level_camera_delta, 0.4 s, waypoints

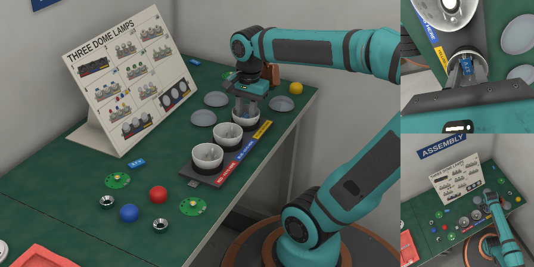R 129 772 1212, 0 100 0, -86 0 50, 29. Camera 1612, 0 57 82, 100 0 0

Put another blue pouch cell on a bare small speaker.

R499464505499502500500
